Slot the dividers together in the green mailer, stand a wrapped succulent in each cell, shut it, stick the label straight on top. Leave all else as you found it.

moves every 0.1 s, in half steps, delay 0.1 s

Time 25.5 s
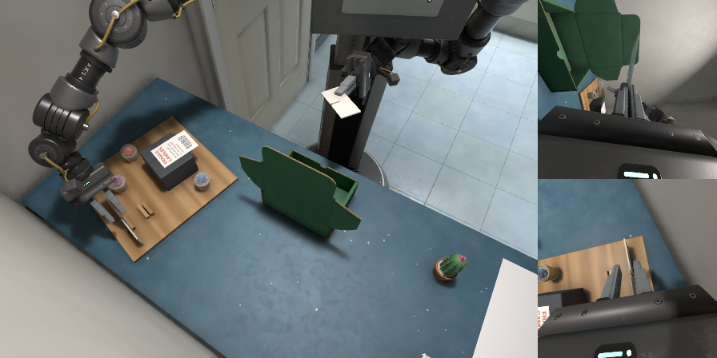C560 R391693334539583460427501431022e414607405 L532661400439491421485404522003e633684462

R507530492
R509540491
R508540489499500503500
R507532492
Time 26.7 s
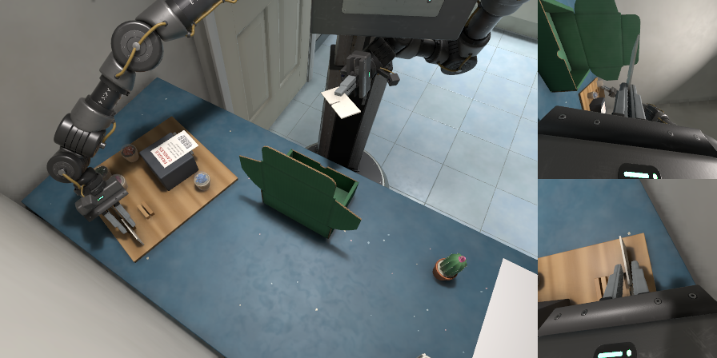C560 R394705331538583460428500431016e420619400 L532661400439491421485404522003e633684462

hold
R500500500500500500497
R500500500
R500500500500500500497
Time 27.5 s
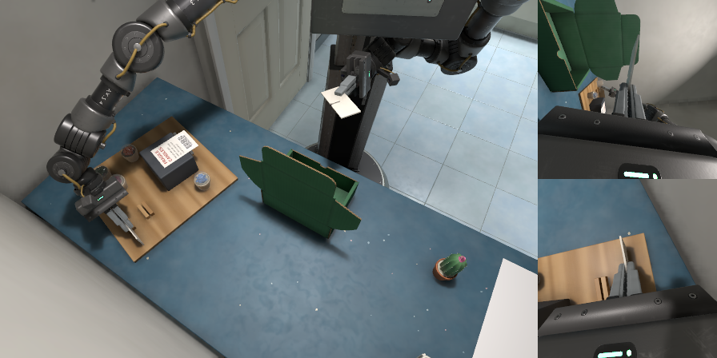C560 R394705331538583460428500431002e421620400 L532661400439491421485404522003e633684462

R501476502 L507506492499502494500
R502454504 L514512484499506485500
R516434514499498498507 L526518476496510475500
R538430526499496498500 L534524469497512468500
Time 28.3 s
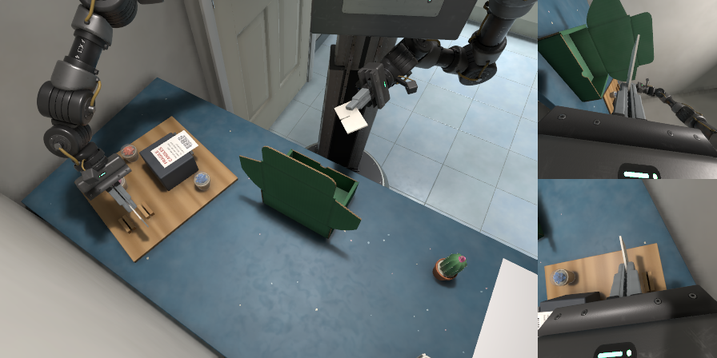C560 R405684340539583460430499429002e406594422 L541668391430509429459413529003e647685448

R576426544502494499500 L536528464497514463500
R580428543501494497500 L537528463495514464500
R583430543501494497500 L537528463496514466500
R584432542502494499500 L538528465497514463500
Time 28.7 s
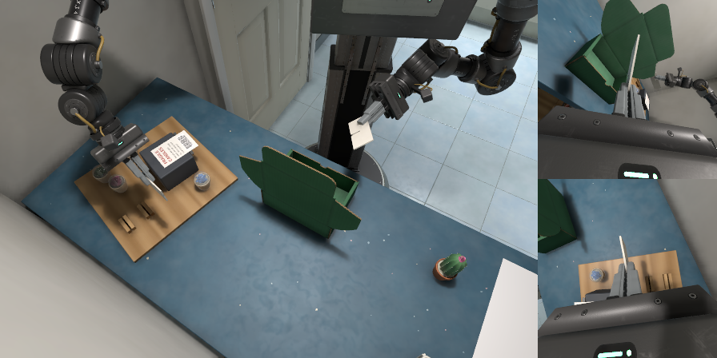C560 R421669349541583462433500426002e402590437 L548674383428526436442427536003e656684436

R588438541500494500500 L538528465497512463500
R591442539500492500500 L538528465495512464500
R596448534501492497500 L537528463496514466500
R600454530501492497500 L539528462498514465500
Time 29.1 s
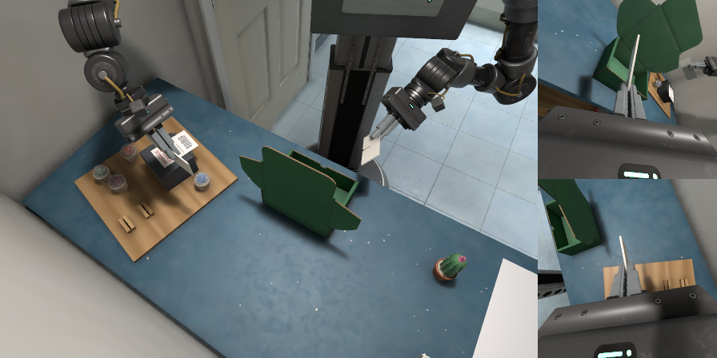C560 R442655359543583464437499423002e402589445 L557680375431545443428447545003e663680423

R605464525502492499500 L541528461498514465500e544456392
R609470521502492499500 L540528464497514463500e546440378
R609478516502492499500 L538526465497514463500e546420360
R607486513501492497500 L536524466496514466500e541392342
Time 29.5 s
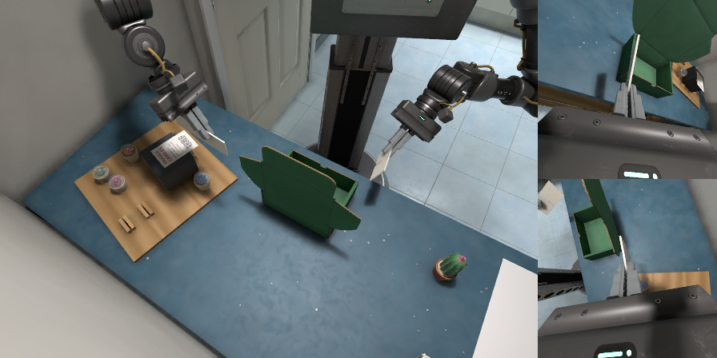C560 R461649363544583466440499420002e402586441 L564685369438559448422465552003e672669399

R596494508501494497500 L533522472499512471500e527376341
R582498503499496498500e514476444 L528520477499510476500
R572502501500496500500e515474441 L527520482499510476500
R574506501500494500500e521476431 L526520485499510476500e449340351
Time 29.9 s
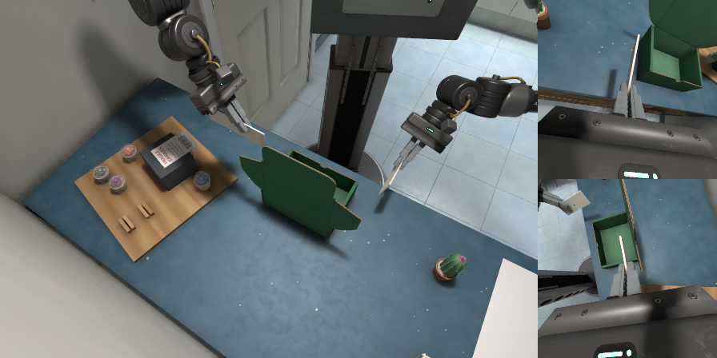C560 R480648365546583468444500417002e405581429 L571690362447569451421482559003e675644370

R583512496499494498500e527480417 L529522481501510475500e421332361
R589518491499494498500 L532522479501508475500e407348388
R598524486500494500500 L530518480500506478500e416384422
R604530483500494500500 L523516488501506484500e436424454
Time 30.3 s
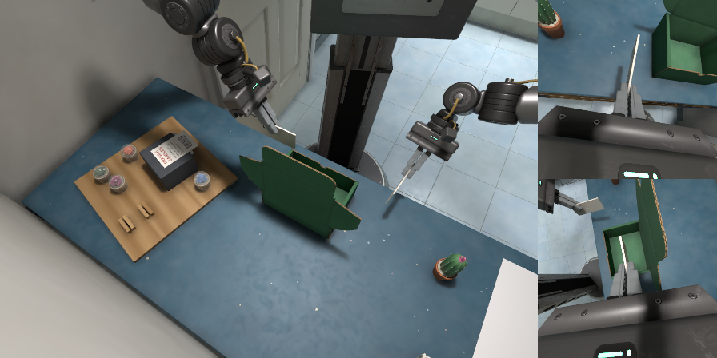C560 R497651364547583470447500415002e413577408 L577693357457576452423496564003e661616348

R606534480500492500500 Le463460476
R605540476500492500500 L507506501
R601544474500494500500
R599548470499496498500
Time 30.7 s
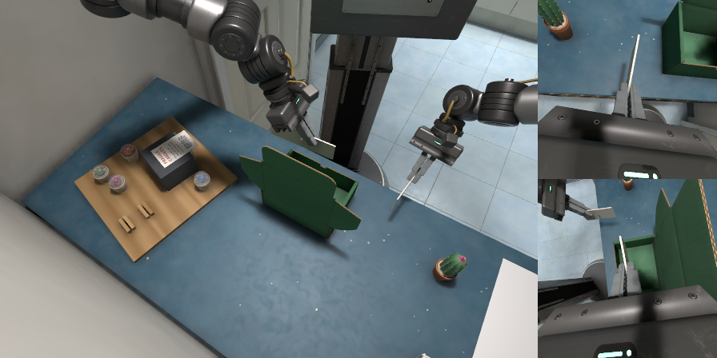C560 R519658360548583473452500412002e430580384 L579694356459578453424500565003e657611346

R596548467499494498500e588538417
R593550466e591538427
R588550466498496501500e589542437
R579546469498496501500e578542451
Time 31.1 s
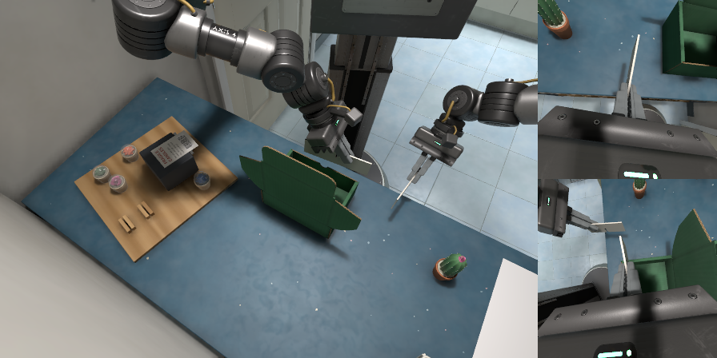C560 R539669354550583475455501411002e449588369 L579694356459579453424499565003e657611346

R557534476500496500500e557530467
R533522486
R512508494
R504502498
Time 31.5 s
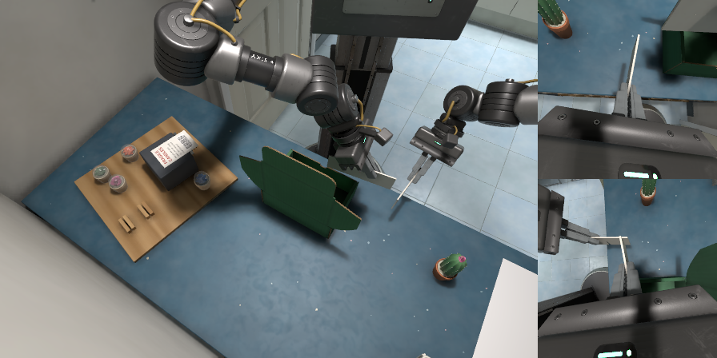C560 R550675349550583476457500410002e458593364 L579694356459579454424499565003e656611346

hold
hold
hold
R500492500e498494501 L500494500e497494499
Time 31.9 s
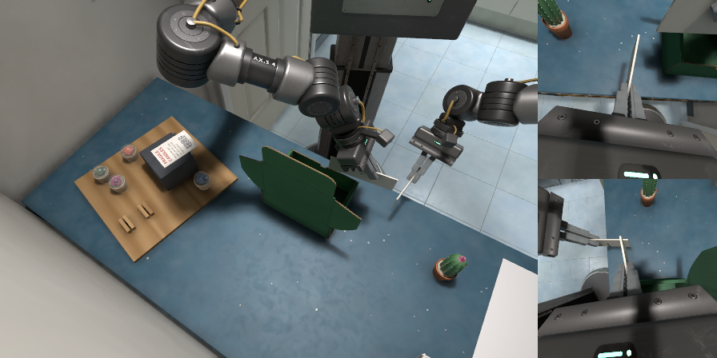C560 R550675349550583476457500410002e458593364 L579694356459579454424499565003e656611346

R498478501e498478501 L498478501e497480499
R498462501e498462501 L498460501e494458496
R498450501e498450501 L500448500e485440492
R501454502e498456501 L501454502e482442491
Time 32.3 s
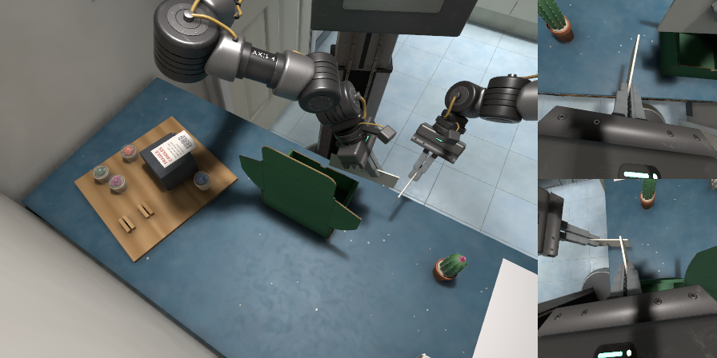C560 R550670349550583476457500410002e458586364 L579688356459579454424499565003e655603345

R500458500e500460500 L501460502e488452495
R500466500e500466500 L500466500e497464499
R500474500e500472500 L499474498e510482506
Re500486500 Le522500512
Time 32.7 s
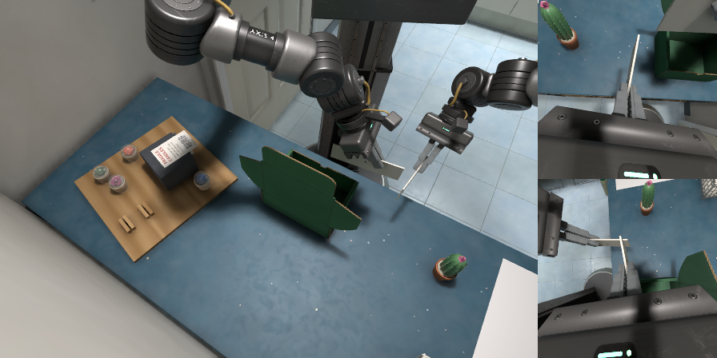C560 R550661349550583476457500410002e458578364 L579680356459579454424499565003e654595344

hold
hold
hold
hold
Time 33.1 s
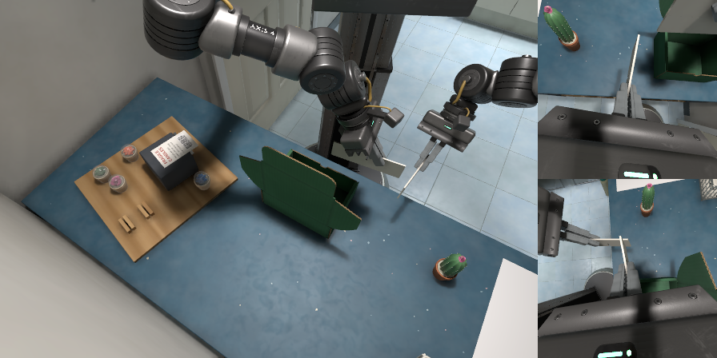C560 R550661349550583476457500410002e458578364 L579680356459579454424499565003e656596345

hold
B500500496
B500500486
B500500473
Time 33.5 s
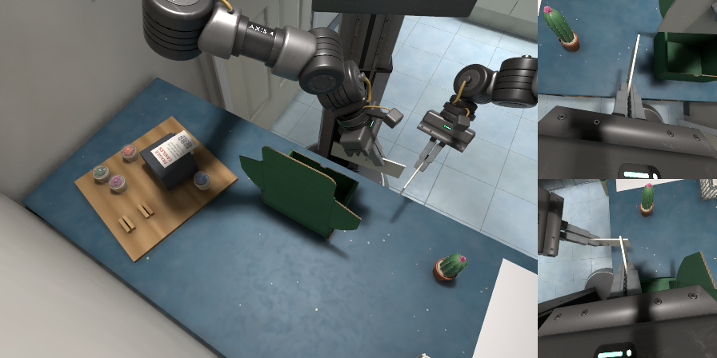C560 R550661349550583476456500410002e456578366 L578680356459579454425499566003e654596344

R496500500 B500500460
B500500448
B500500439
L496498502 B500500432
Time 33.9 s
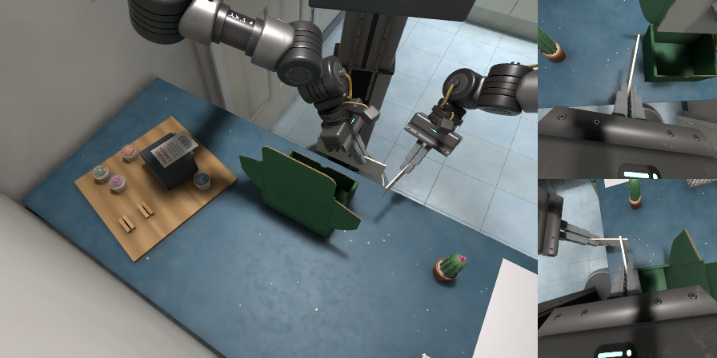C560 R535661352546583470445500417002e444578382 L565680355453579459434499575003e637596332

B500500427
B500500423
R498500501 B500500423
L498500501 B500500422
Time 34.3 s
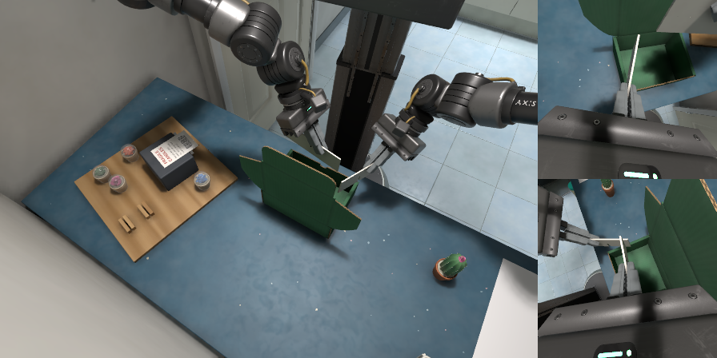C560 R510661362538583459426500433002e429578411 L539679358445579472454499589003e606596319

B500500426
R501498502 B500500433
B500500440
L504500500 B500500448
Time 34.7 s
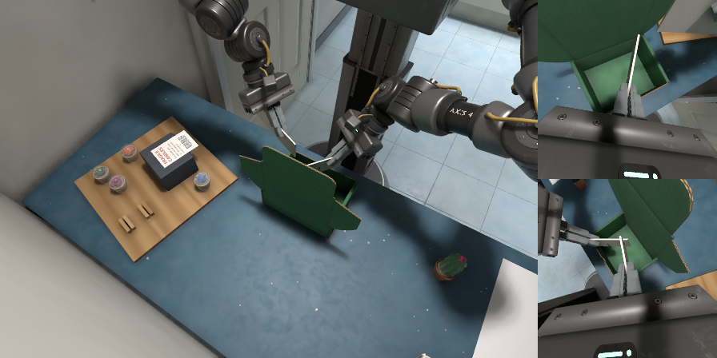C560 R492661374530583453415500447002e422578439 L520680364441579483471499596003e576596313

B500500460
R504500498 B500500472
B500500485
R503500496 L503500496 B499500499
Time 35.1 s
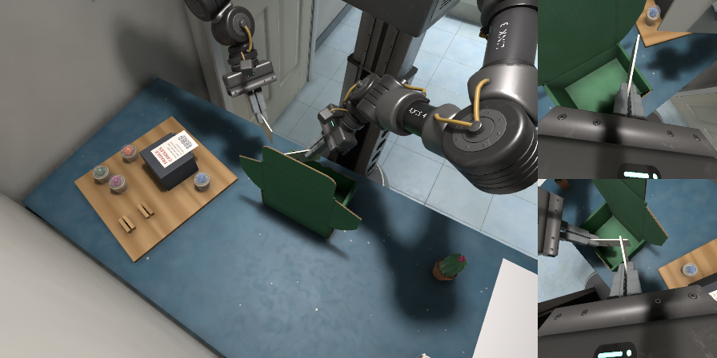C560 R484661382524583450410500457002e421578452 L510680369439579489482500598003e563596313

B496500513
B491500529
L504498500 B487499543
R507498501 L508496503 B484499554
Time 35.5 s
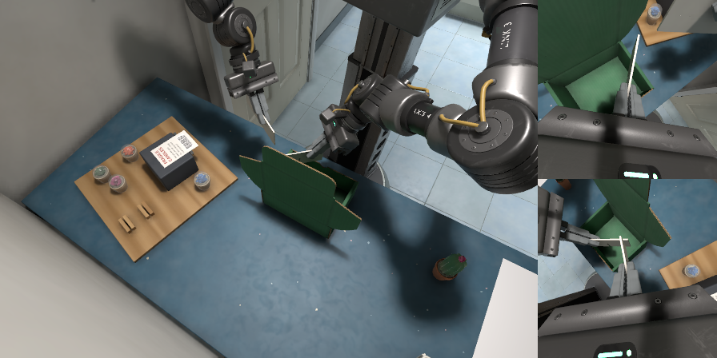C560 R491661378528583452413501451002e424578443 L519680368440579485475499597003e577596315

R507498501498498501500 B481499563
L504500500 B479499569
B477498575
B477498576
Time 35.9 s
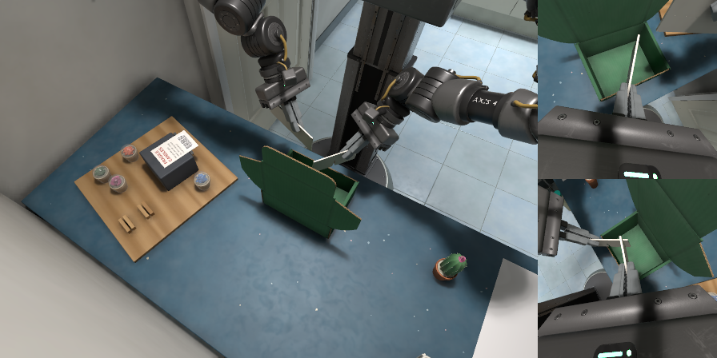C560 R516661372537583458425500433002e436578422 L545680367445579473456499590003e613597327

B478498573
B480499566
B482499558
B485499550
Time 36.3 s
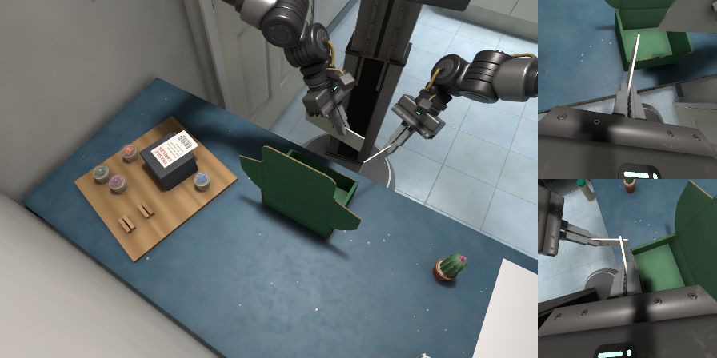C560 R538660371544583466439500421002e452578404 L568680372450579464440499580003e644597347

L496500500 B489499537
B493500523
R496500497 L496500497
R495500498 L495500498
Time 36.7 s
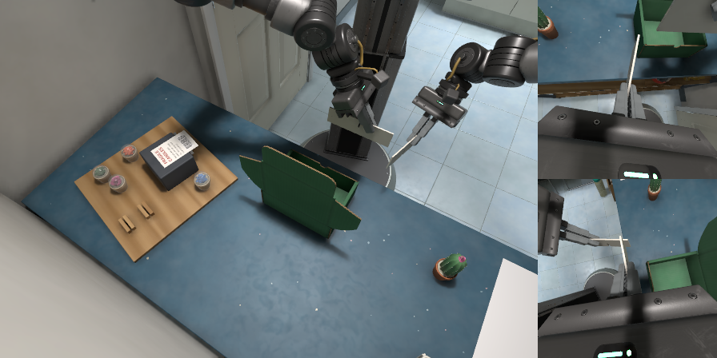C560 R550660372547583470447500415002e459578399 L579679376454579459433499574003e655597356

hold
hold
hold
hold
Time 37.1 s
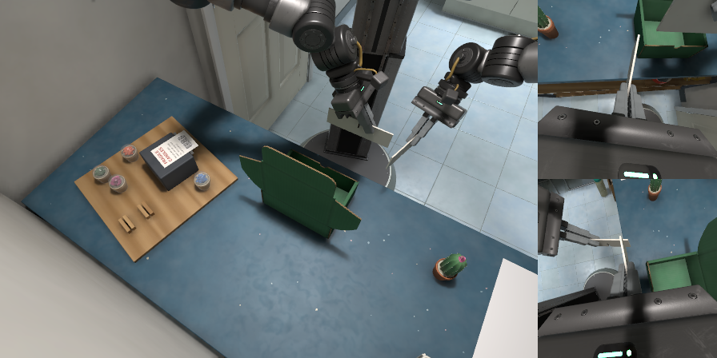C560 R548661372547583470446500416002e458578399 L578679375454579459433499574003e653596355

hold
R498500501500502500500
hold
hold
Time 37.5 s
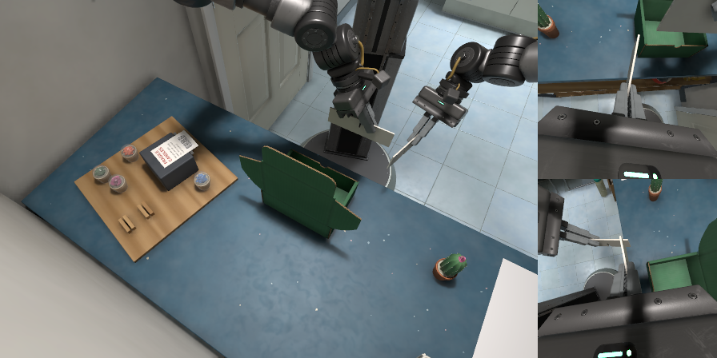C560 R549661372547583470446500416002e458578399 L578679375454579459433499574003e654596355

R497502499
R486514489
R468528476
R445546463
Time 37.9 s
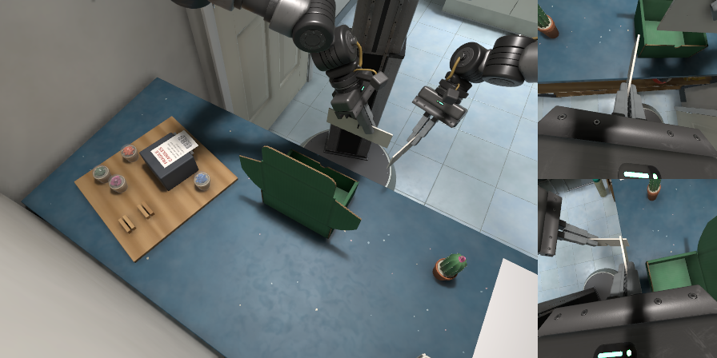C560 R547662371547583470446500416002e456581400 L578679376454579459433499574003e654596355

R429558453501500502500
R422566448
R421566446
R425566449
